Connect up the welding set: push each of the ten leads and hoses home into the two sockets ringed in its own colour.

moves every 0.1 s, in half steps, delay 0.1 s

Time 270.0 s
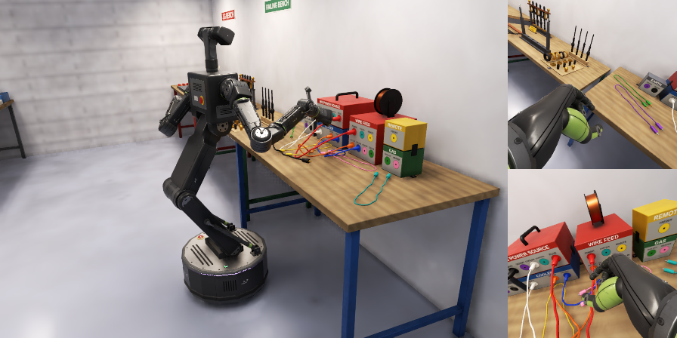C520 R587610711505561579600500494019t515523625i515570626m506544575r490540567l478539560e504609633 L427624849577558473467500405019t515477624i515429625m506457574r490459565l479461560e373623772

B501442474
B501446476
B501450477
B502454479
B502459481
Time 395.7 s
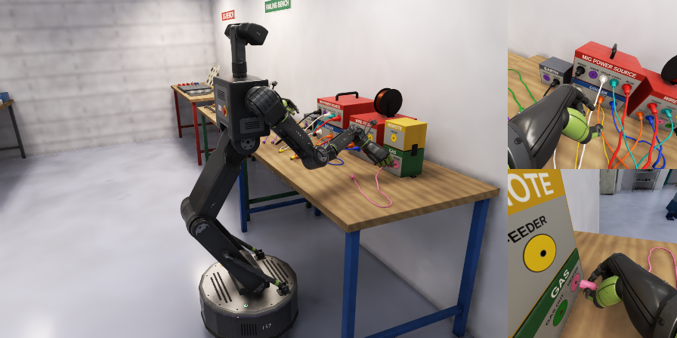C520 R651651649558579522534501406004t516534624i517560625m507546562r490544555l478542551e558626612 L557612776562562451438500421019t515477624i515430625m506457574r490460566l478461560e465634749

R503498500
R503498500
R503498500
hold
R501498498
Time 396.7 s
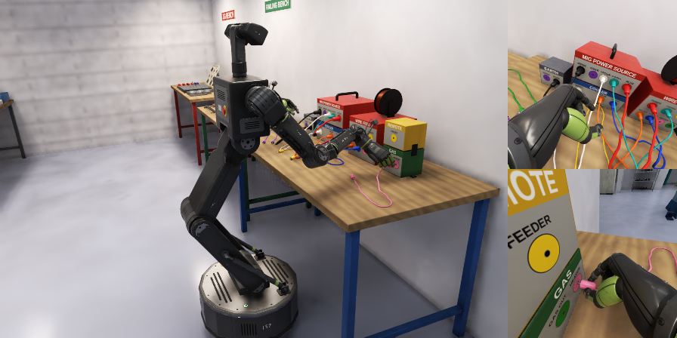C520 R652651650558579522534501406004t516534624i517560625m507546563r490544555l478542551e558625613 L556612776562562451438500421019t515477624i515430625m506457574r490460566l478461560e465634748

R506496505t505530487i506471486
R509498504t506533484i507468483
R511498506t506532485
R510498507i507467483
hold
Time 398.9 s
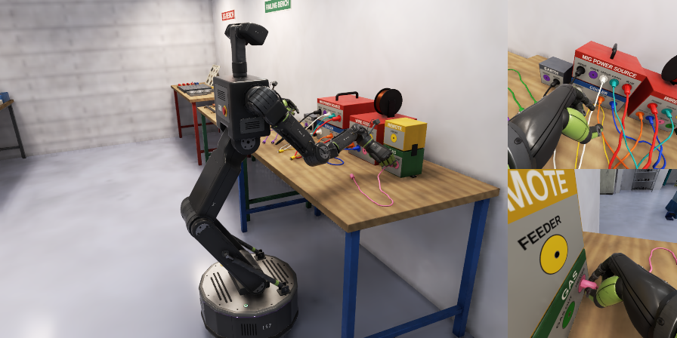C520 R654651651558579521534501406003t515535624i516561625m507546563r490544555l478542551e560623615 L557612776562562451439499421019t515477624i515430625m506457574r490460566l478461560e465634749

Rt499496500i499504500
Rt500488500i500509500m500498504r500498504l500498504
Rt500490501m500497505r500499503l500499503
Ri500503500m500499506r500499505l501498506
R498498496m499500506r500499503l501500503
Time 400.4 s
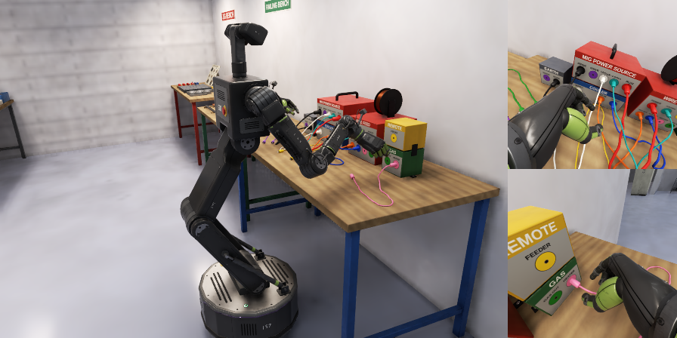C520 R640636647548578541565500424019t515523624i515571625m506544574r490540566l479540559e553628592 L556612776562561451438499421019t515477624i515430625m506457574r490460566l478461560e465634749

R446512482504434498500
R437512481504436498500e462458380
R428512479504438498500e464440381
R422512475504440498500
R422522477506444499500
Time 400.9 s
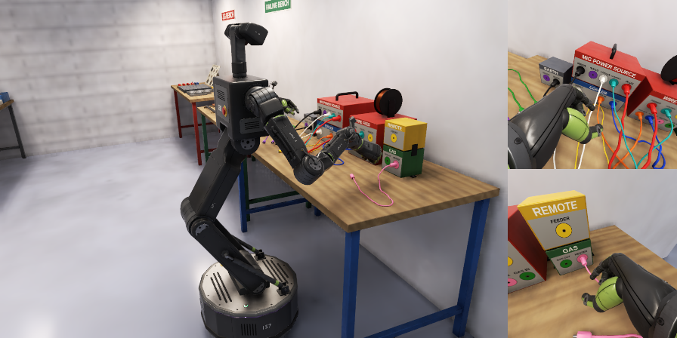C520 R624640643516576563597500475019t515523624i515571625m506544574r490540566l478539560e543619562 L556611776562562451438500421019t515477624i515430625m506457574r490460566l478461560e465634749

R427536484504452501500
R452552494502472501500
R478560506500488500500
R493550510
R500530507
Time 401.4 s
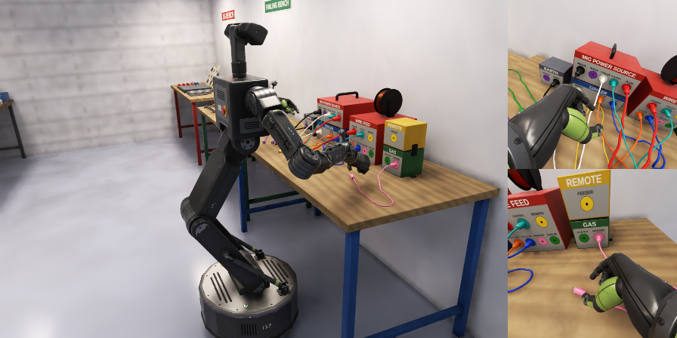C520 R608651641494574566600500509019t515523624i515571625m506544574r490540566l478539560e538609549 L556612776562562451438500421019t515477624i515430625m506457574r490460566l478461560e465634748

R500514503
hold
R498498499
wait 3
R497496500
R499496502
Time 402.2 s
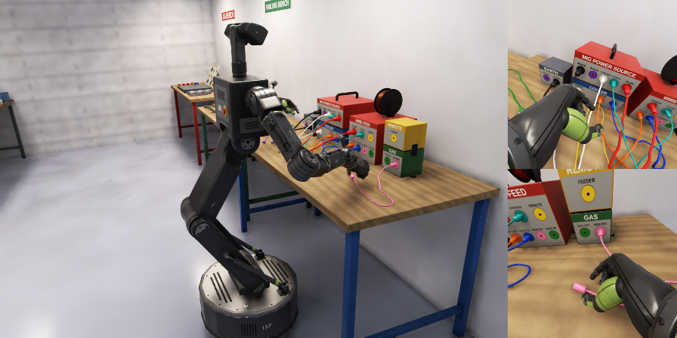C520 R609656642494574566600500509019t515523624i515571625m506544574r490540566l478539560e537611550 L557612776562562451438500421019t515477624i515430625m506457574r490460566l478461560e465634748

hold
hold
hold
Re493510502
Re479528512
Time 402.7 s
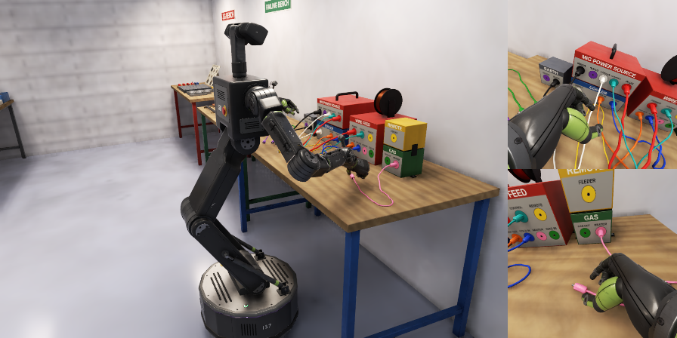C520 R609656642494575566600500509019t515523624i515571625m506544574r490540566l478539560e538611550 L557612776562562451438500421019t515477624i515430625m506457574r490460566l478461560e465634748

Re468544523
Re462550531
R497500498e461552539
R497500498500502500500e462552544
Re463552550
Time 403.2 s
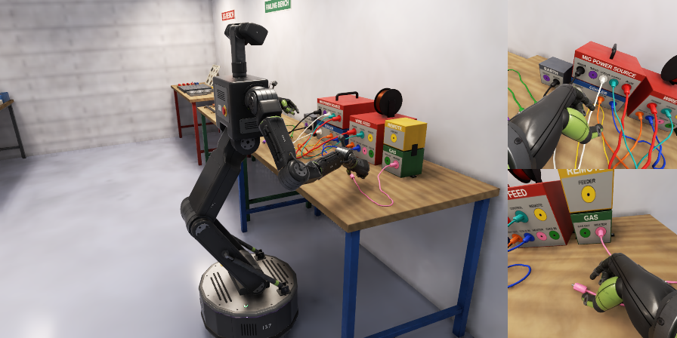C520 R609656642494574567600500509019t515523624i515571625m506544574r490540566l478539560e530622557 L557612776562562451438500421019t515477624i515430625m506457574r490460566l478461560e465634749

R498498499500500500500e467550558
Re468546563
R500500500e478530546
Re493512520
hold
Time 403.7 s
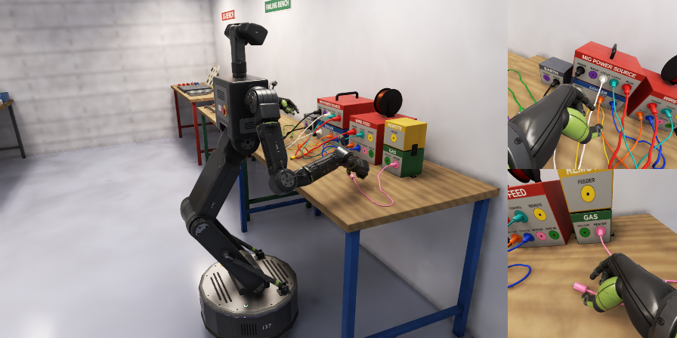C520 R609656642494574567600500509019t515523624i515571625m506544574r490540566l478539560e521634571 L556612776562562451438500421019t515477624i515430625m506457574r490460566l478461560e465634749

R498498499
hold
hold
R498500503502502501500
R498502509502506501500
R497504510500506500500
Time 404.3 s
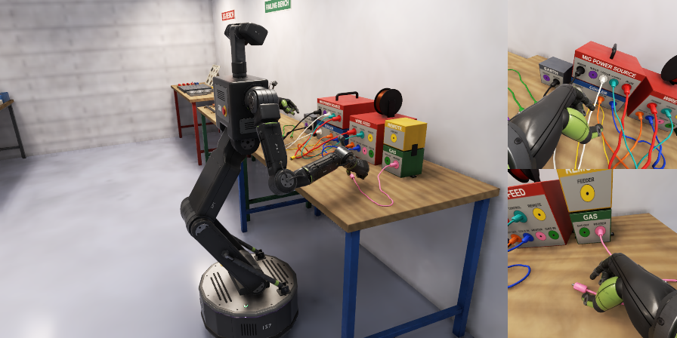C520 R609656643495574567600500508019t515523624i515571625m506544574r490540566l478539560e521635572 L557612776562562451438500421019t515477624i515430625m506457574r490460566l478461560e465634749

R498504509500506500500
R498504509500506500500
R498502509500506500500
R498502509500506500500
R498504509500506500500
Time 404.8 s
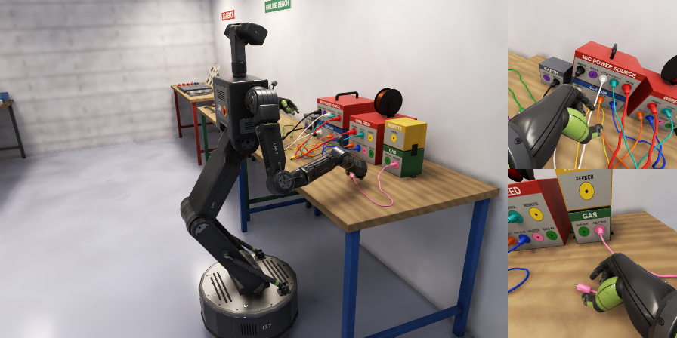C520 R608657645499574567600500502019t515523624i515571625m506544574r490540566l478539560e519637576 L557612776562562451438500421019t515477624i515430625m506457574r490460566l478461560e465634749

R498506509500506500500
R498506509500504500500
R500506507500504500500
R498508506500504500500
R498510503
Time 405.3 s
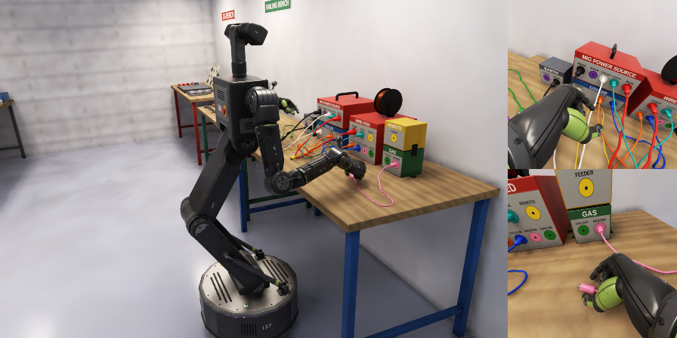C520 R609659648502574567600500497019t515523624i515571625m506544574r490540566l478539560e517639580 L556612776562562451438500421019t515477624i515430625m506457574r490460566l478461560e465634749

R499510502
R500510500
R500510500
R498510499
R498510499
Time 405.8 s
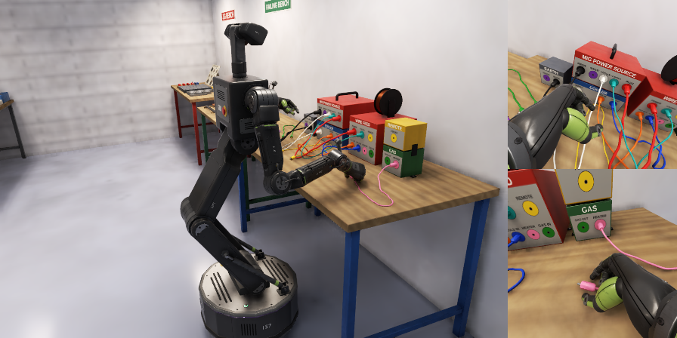C520 R609662649502574567600500497019t515523624i515570625m506544574r490540566l478539560e516639581 L557612776562562451438500421019t515477624i515430625m506457574r490460566l478461560e465634749

R498498499
hold
hold
hold
hold
hold
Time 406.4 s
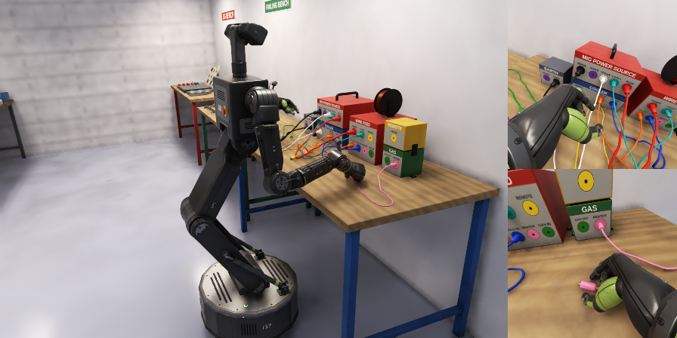C520 R609662649502574567600500497019t515523624i515570625m506544574r490540566l478539560e516639581 L556612776562562451438500421019t515477624i515430625m506457574r490460566l478461560e465634749

Rt500505500i500495500
hold
Rt500505500i500495500
Rt499504500i500495500
Rt499504500i500495500
Rt499504500i500495500
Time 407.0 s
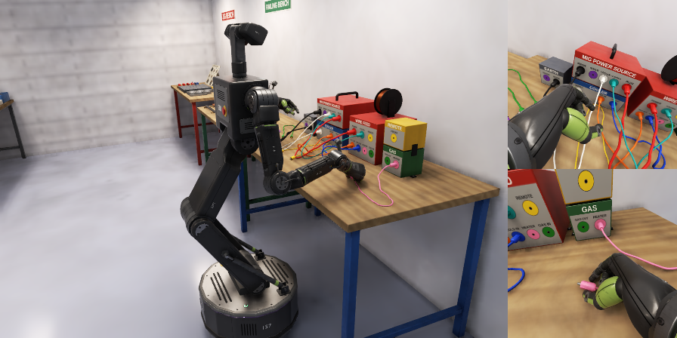C520 R609662649502574567600500497010t515530624i515564626m506544574r490540566l478539560e516639581 L556612776562562451438500421019t515477624i515430625m506457574r490460566l478461560e465634749

Rt500504500i501495500
Rt500505500i501494500
Rt500507498i501492498r500500499
Rt502521492i503480491m500500497r500500497l501501498
Rt504531486i506470485
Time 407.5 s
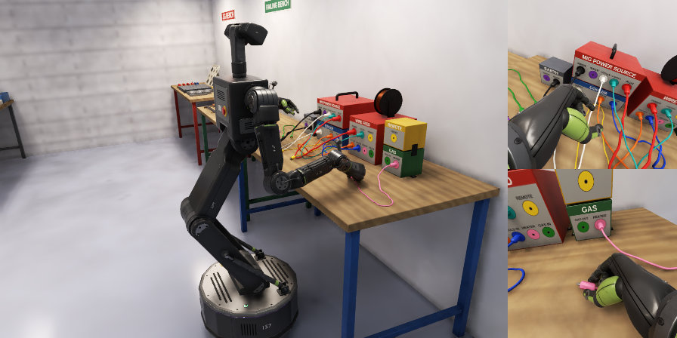C520 R609662649502574567600500497005t515532625i516559626m506544574r490540566l478539560e516639581 L556612776562562451438500421019t515477624i515430625m506457574r490460566l478461560e465634749

Rt502523491i504478490m500500497r500500497l501501497
Rt501515494i502485494m500500497r500500497
Rt501515495i501485494m500500497r500500497l500500498
Rt502515495m500500497r500500497l500500498
Rm500500497r500500497l500500498
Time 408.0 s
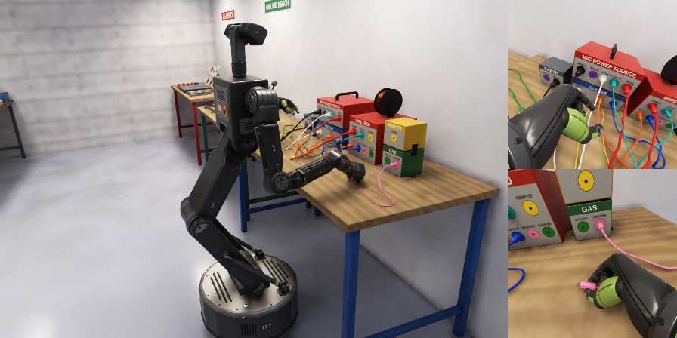C520 R609662649502574567600500497004t515533624i516559625m506544569r490540561l479540556e516639581 L556612776562562451438500421019t515477624i515430625m506457574r490460566l478461560e465634749

hold
R498496499m500500497r500501497l500501498
R498484499
R501466498t503516495m500500497l500501498
R508436499500502500500
R518410499499504502500m500501498r500501499l500501498
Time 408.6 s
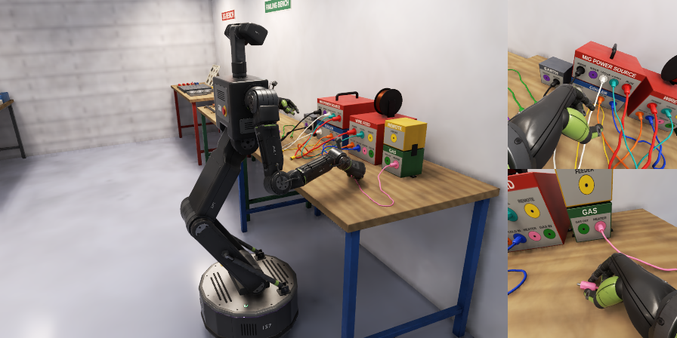C520 R609659649502574567600500497004t515533624i516559625m506544565r490541557l478541552e517639581 L556612776562562451438500421019t515477624i515430625m506457574r490460566l478461560e465634749

R537396500500506503500
R552392501499510504500r500501499
R558394506500514507500r499502499
R558400516501518508500
R552420541500526513500
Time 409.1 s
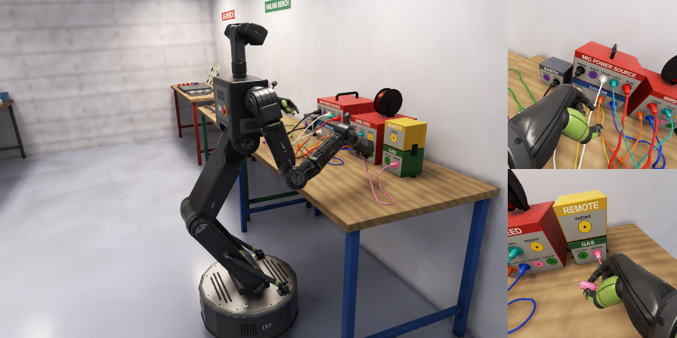C520 R619633649505574567599504489005t515533624i516559625m506545563r490542556l478542551e535636586 L557612776562562451439500421019t515477624i515430625m506457574r490460566l478461560e465634749

R538442566501536516500
R517470587503544520500t502518494i503483493e554476595
R501494596505548521500e543474574
R487516592506550519500e531478555
R474534583510550517500t503521492i504480492e520484547
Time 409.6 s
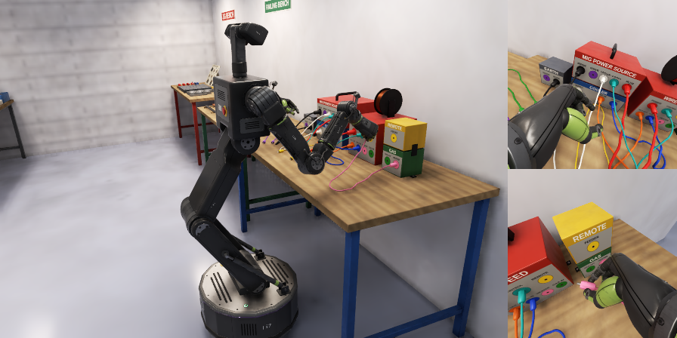C520 R628621668515575565588520456004t515533624i516559625m506545563r490543556l478542550e554629608 L557612776562562451439499421019t515477624i515430625m506457574r490460566l478461560e465634749

R465548574513550517500t503525490i504477489e509490542
R461558566514550518500t503523491i503478490e503490540
R458564564515548516500t503515495i499485494e489498549
R459566562517546515500e470508565
R465570564516544512500t506515495e470506565
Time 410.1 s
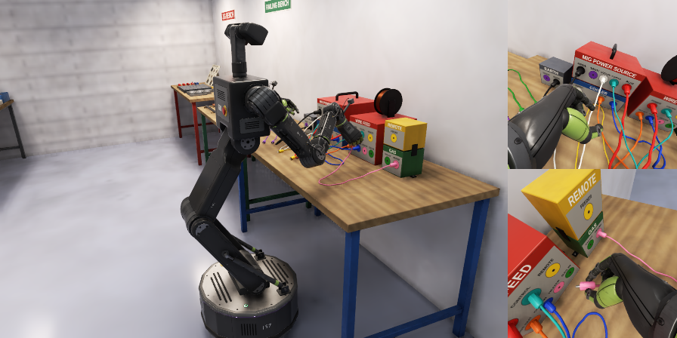C520 R620635688533572561555538426003t513534624i521558625m506545563r490543556l478542550e555626620 L557612776562562451438500421019t515477624i515430625m506457574r490460566l478461560e465634748

R479568562516540509500e492490551
R512552544511524506500t504517494i502483493e521474528
R541536525505508504500t503521493i504480492e539464514
R543518512502502501500t503524491i505477490e537466507
R528502506t503527488i505473487e525474506
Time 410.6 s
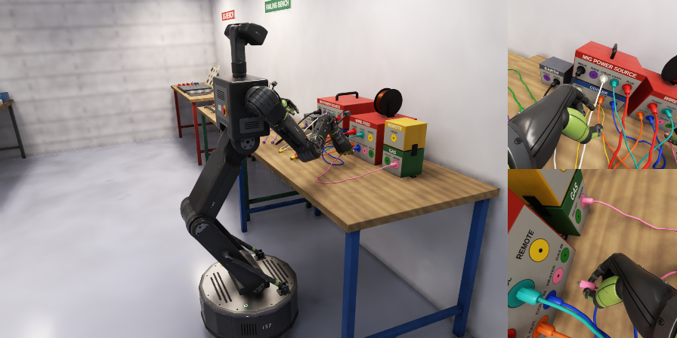C520 R620651702545569557529549418004t517533624i516559625m506545563r490543556l478542550e555623631 L556612776562561451439499421019t515477624i515430625m506457574r490460566l478461560e465634749

R513496502t504530486i506470485
Rt502523491i504477490
Rt501514495i503484494m500500499r500500499
hold
hold
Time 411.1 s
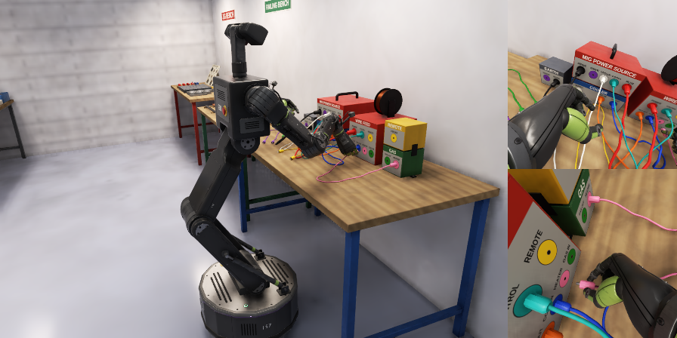C520 R624652703545568558529550418004t516534624i519559625m506545562r490543555l478542550e559619632 L556612776562562451438500421019t515477624i515430625m506457574r490460566l478461560e465634748

Rm500500501r500500501
hold
R498496496
hold
hold
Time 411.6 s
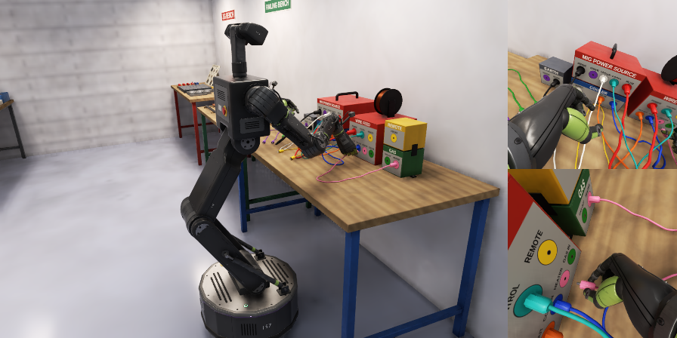C520 R624651703545568558529550418004t516533624i516559625m506545563r490543556l478542550e559619632 L557612776562562451438499421019t515477624i515430625m506457574r490460566l478461560e465634748

hold
R506498499500502500500
R513498502e514484508
R522498507500504500500e524472511
R528498506500506500500e525466513
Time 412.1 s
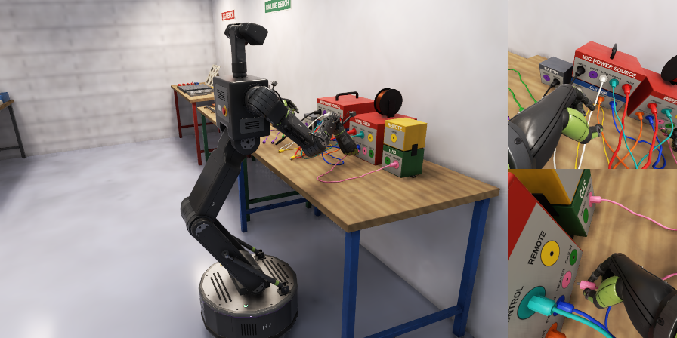C520 R627651704545568557528550418004t516533624i516559625m506545563r490543556l478542550e560618633 L556612776562562451439499421019t515477624i515430625m506457574r490460566l478461560e465634748

R522496504e518472513
R513496502500502500500e511480508
hold
R501496498
hold
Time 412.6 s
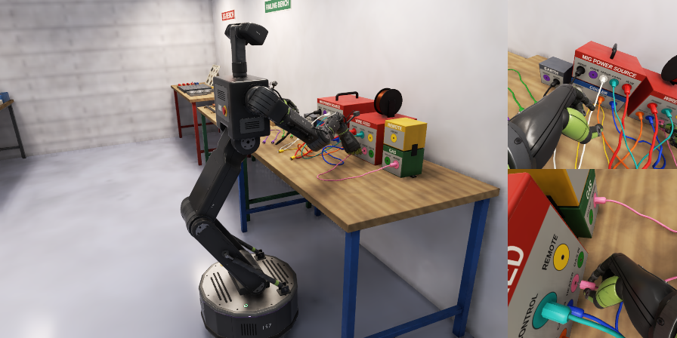C520 R631651705547569556526550417004t516533624i516559625m506545563r490543556l478542550e564612635 L557612776562562451438499421019t515477624i515430625m506457574r490460566l478461560e465634748

hold
hold
R500496500500502503500e508488503
R502496501e512484504
R504496498e510486503
R504498498e507488500
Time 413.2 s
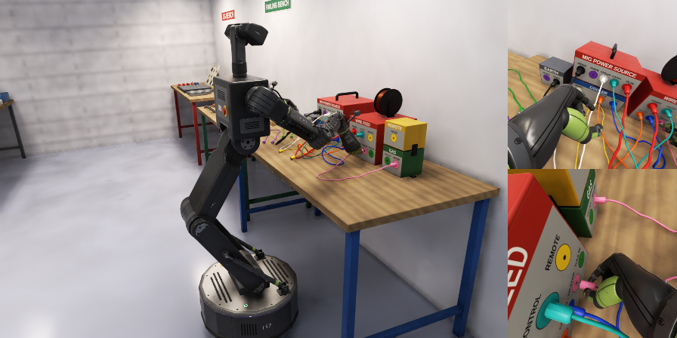C520 R632651705547569555524550417004t516533624i516559625m506545563r490543556l478542550e566610635 L557612776562562451438499421019t515477624i515430625m506457574r490460566l478461560e465634749

R506496499e508488503
Re505492504
hold
Rt503515495i502485494
hold
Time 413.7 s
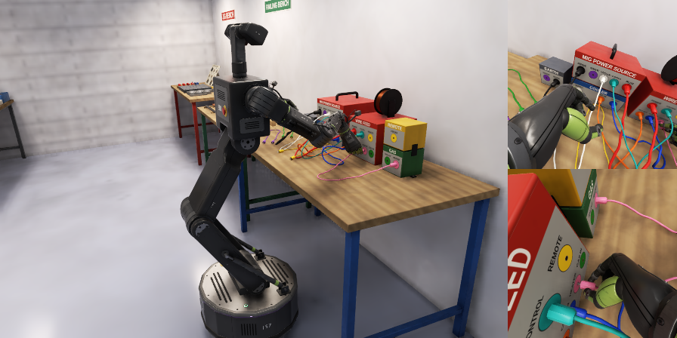C520 R632651705547569555524550417004t516533624i516559625m506545563r490543556l478542550e567608635 L556612776562562451438500421019t515477624i515430625m506457574r490460566l478461560e465634749

Rt504518494i503481493
R502498501t503515495i502485494
R504498501t503516495i502483494e506488505
R506498502t504520493i503479491e508484506
R510498503t504523491i504476489e507484508
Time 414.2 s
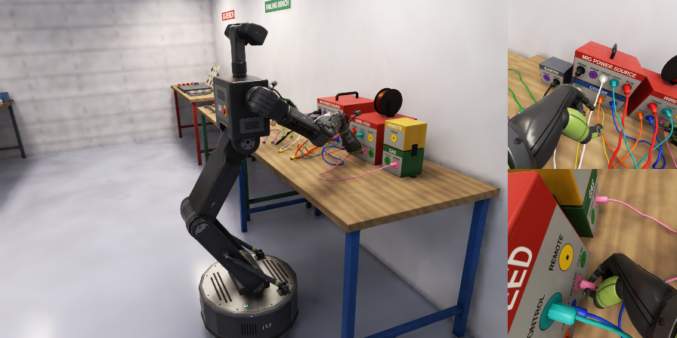C520 R633651706546569555524550417004t515534624i516559625m506545563r490543556l478542550e568607635 L556612776562561451438500421019t515477624i515430625m506457574r490460566l478461560e465634749

R511498506t505527489i506473487e506484509
R512496504t505530487i506470485e506484509
R509494504t506532485i505467482e504488508
hold
Ri507467482
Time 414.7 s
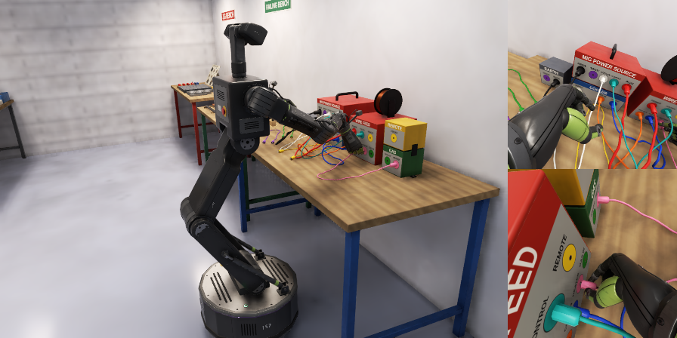C520 R634652706546570555524550417003t514535623i516559625m506545563r490543556l478542550e569604636 L556612776562561451438500421019t515477624i515430625m506457574r490460566l478461560e465634749

hold
hold
R509496504
R512494504e505486506
R514494505e507482508
R517494507e504482511
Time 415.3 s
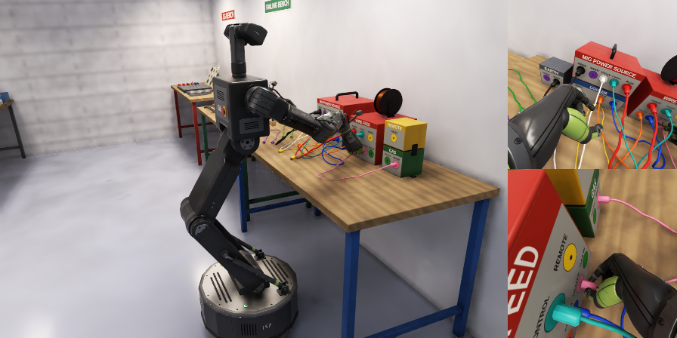C520 R634651706546570555523550417003t514535623i516560625m506545563r490543556l478542550e569604637 L556611776562561451438500421019t515477624i515430625m506457574r490460566l478461560e465634749

Re502486511
Rt506532485
hold
hold
hold
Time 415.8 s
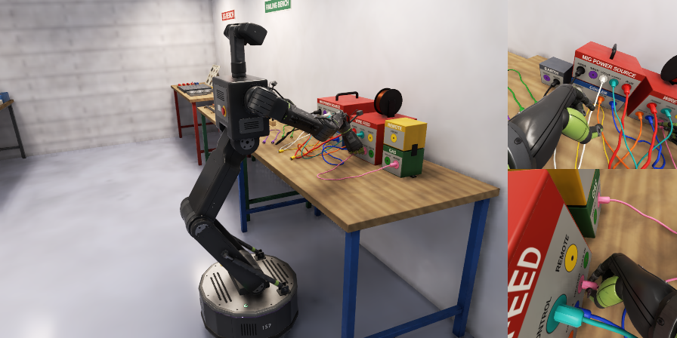C520 R635652706546570554523550416002t512536623i516560625m506545563r490543556l478542550e570602637 L556611776562561451438500421019t515477624i515430625m506457574r490460566l478461560e465634749

hold
R509494504t508536481i508461478
R500496500t506532484i507466482
R495496496t502512496i502487496
R495496494t500499500i500501500
